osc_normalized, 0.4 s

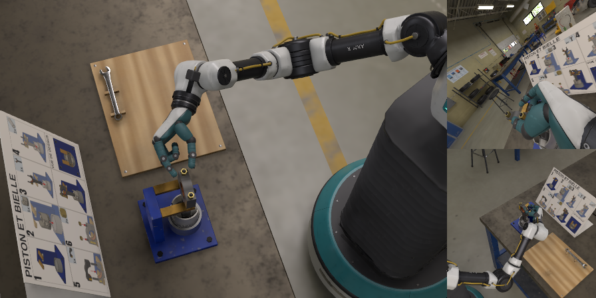R 654 -315 236, 29 93 -24, 96 -30 0, 16, tips 18 25 122, 14 68 127, 6 44 72, -10 40 62, -22 39 58. Base. Camera 1065 254 1751, -30 -32 -90, -77 64 3

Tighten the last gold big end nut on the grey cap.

[-0.011, 0.007, 0.005, -0.023, -0.025, 0.131, 0.70, -0.002, 0.011, 0.004, 0.000, 0.000, 0.000, 0.000, 0.000, 0.000, 0.000, 0.000, 0.010, 0.000, 0.000, 0.006, 0.000, 0.000, 0.000]
